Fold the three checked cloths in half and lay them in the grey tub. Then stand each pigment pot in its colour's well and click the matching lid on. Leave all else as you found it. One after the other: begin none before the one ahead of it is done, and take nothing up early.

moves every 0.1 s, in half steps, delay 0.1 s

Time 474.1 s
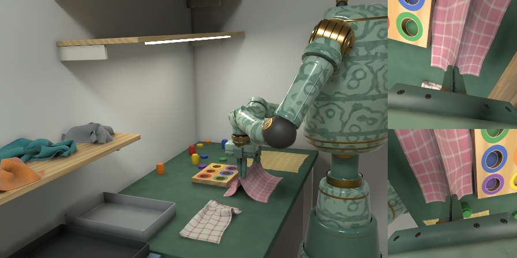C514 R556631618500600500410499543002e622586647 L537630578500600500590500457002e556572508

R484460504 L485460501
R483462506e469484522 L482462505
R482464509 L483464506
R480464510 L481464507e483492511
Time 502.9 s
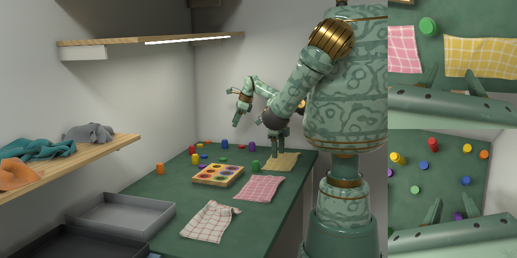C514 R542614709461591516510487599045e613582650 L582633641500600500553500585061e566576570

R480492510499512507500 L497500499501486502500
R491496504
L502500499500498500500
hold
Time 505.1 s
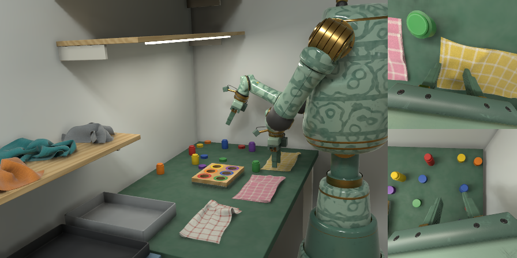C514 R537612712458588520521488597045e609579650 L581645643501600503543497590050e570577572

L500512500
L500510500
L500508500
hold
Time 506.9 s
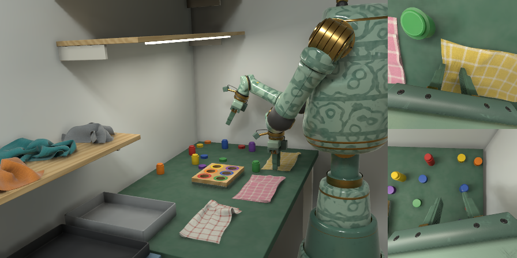C514 R537612711458588520521488597045e609579650 L581648643501600502543498590032e571577572

L503502501502500499493
hold
hold
hold
L500504500502500499494
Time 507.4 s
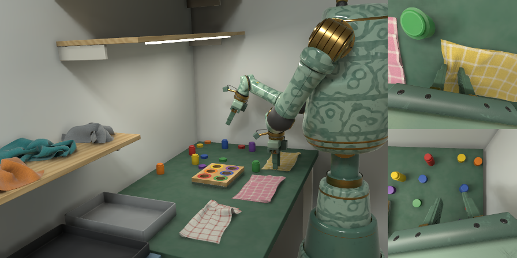C514 R537612711458588520521488597045e609579650 L581648643501600502543497590025e571577572

hold
hold
hold
L503504501500500500494
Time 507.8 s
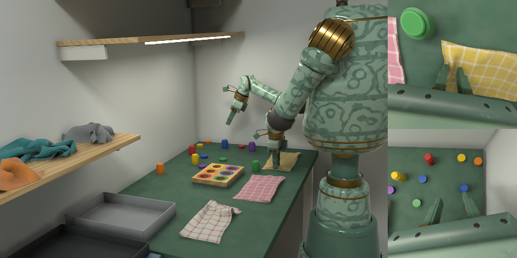C514 R537612711458588520521488597045e609579650 L581648643501600503543497590020e571577572

hold
hold
hold
L503502501502500499493
L503502501502500499493
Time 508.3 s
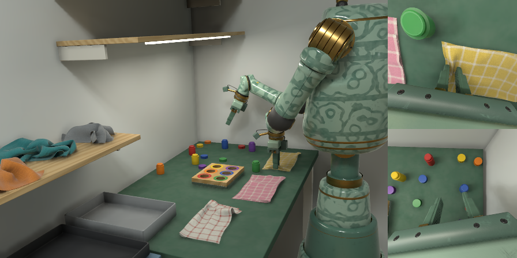C514 R537612711458588520521488597045e609579650 L581648643501600502543498590014e571577572

L500502500502500499495
Le494498501
hold
hold
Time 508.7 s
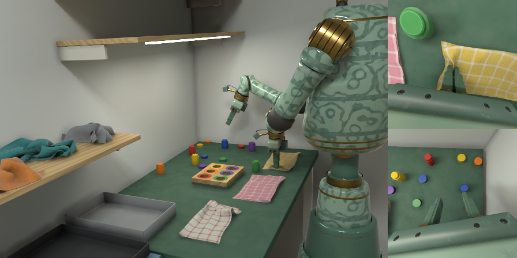C514 R537612711458588520521488597045e609579650 L581648643501600503543497590002e570577572

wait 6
L500498500
L500490500
L500478500498500501500
L501468497496500502500
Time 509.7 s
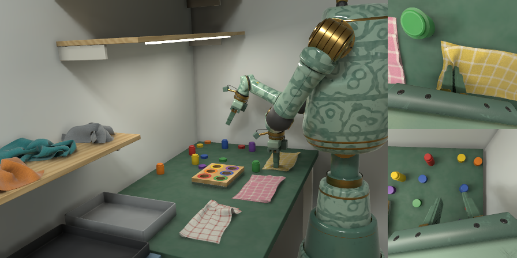C514 R537612712458588520521488597045e609579650 L581647643501600504543496590002e569577572

L502462499
L499460498496498502500
L499462498
L500466500496500500500
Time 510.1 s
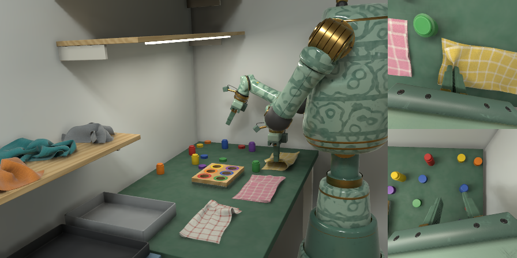C514 R537612712458588520521488597045e609579650 L581640643500600502543498590002e568576572

L500476500
L502484499
L502492499
hold
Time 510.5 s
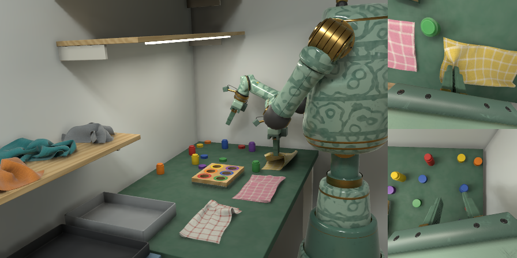C514 R537612712458588520521488597045e609579650 L581633643500600500543500590002e567575572

hold
hold
hold
L502500499
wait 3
Re509506509
Re524512526
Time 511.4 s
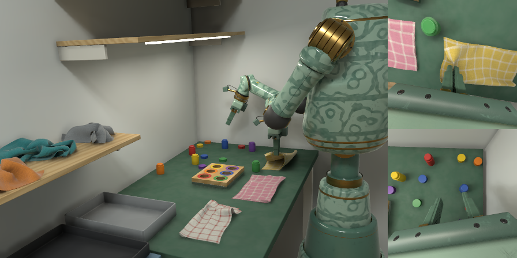C514 R537612712458588520521488597045e609579650 L581633643500600500543500590002e567575572

Re533514539
R502500499e536512545
R501502497e528508533
hold
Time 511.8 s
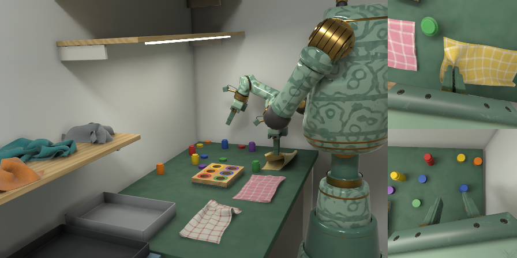C514 R537612712458588520521488597045e615582658 L581633643500600500543500590002e567575572

R502500499
hold
hold
hold
L502504499
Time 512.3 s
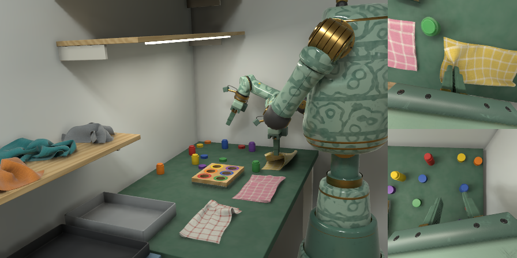C514 R537612712458588520521488597045e617582660 L581633643500600500543500590002e567575572

L503512501
L503520501
L505526502
L505532502
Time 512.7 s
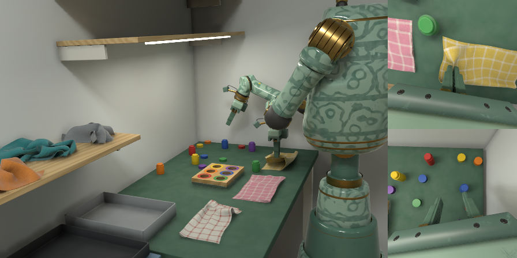C514 R537612712458588520521488597045e617582660 L582637643500600500543500590002e568576573

L505532502501500502500
L505530502
L505528502
L503522501
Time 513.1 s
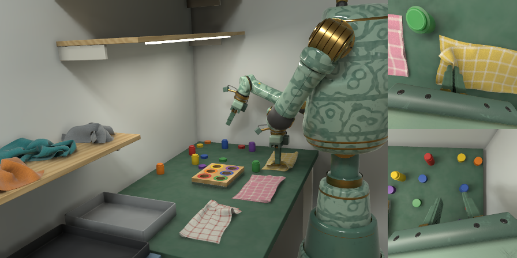C514 R537612712458588520521488597045e617582660 L583644644500600500543500590002e571576574

L502514499
hold
hold
L500500500
hold
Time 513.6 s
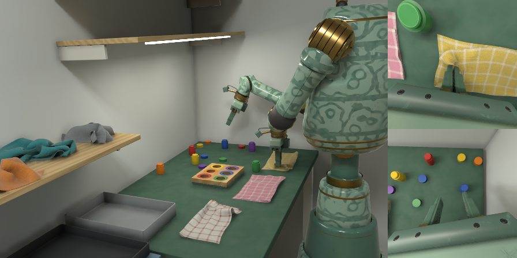C514 R537612712458588520521488597045e617582660 L583647644500600500543500590002e572576574

hold
L500496500500500500520
L499492498500500500531
L499488498502500499500
L497486499505500497510e484500490
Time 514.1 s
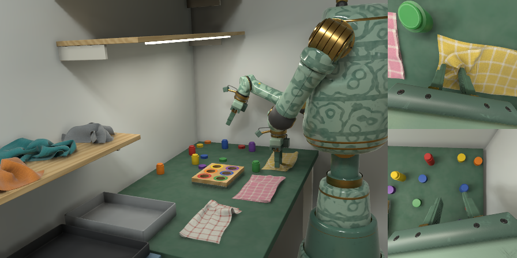C514 R537612712458588520521488597045e617582660 L583646644500600500543500590029e572576574

L497486499505500497500
L497486499505500497507
L497486499505500497500
L498488501505500497500
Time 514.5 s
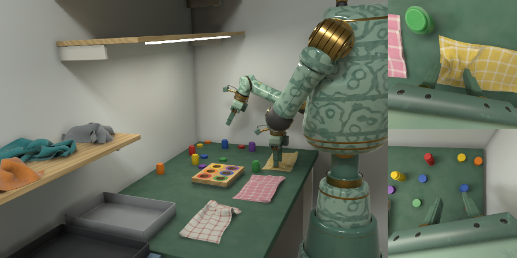C514 R537612712458588520521488597045e617582660 L582643644502600504543496590050e569577571

hold
L499498498
hold
hold
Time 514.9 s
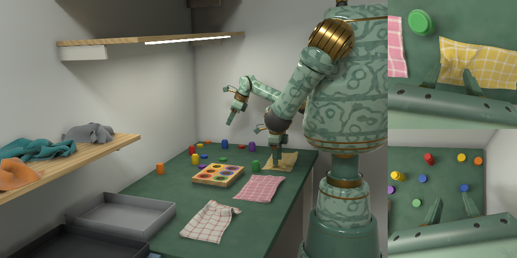C514 R537612712458588520521488597045e617582660 L582641644503600506543493590050e568577570

L500508500500500500497
L500516500
L500522500502500499500
L500522500
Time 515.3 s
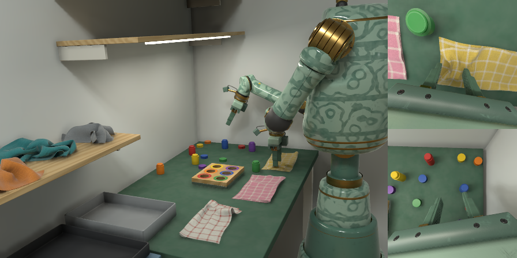C514 R537612712458588520521488597045e617582660 L582644644503600506543493590047e568577570

L499520498
L500514500
L500508500500500500497
L500506500
